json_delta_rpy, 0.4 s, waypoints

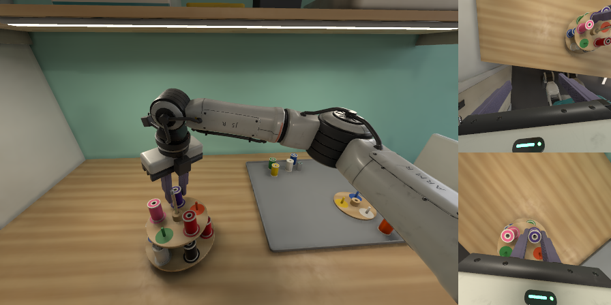R 544 -13 131, 22 10 -97, 42 -91 0, 30. L 370 269 297, 0 0 -100, 0 -100 0, 128. Base. Head -20 30. Camera 155 -31 472, 81 -29 -50, -34 -94 0

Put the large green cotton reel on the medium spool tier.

{"right": {"position": {"x": 0.2, "y": -0.1, "z": 2.8}, "rotation": {"roll": 0.1, "pitch": 0.0, "yaw": 0.0}, "grip": 0.32}, "head": {"pan": 0.1, "tilt": 0.1}}
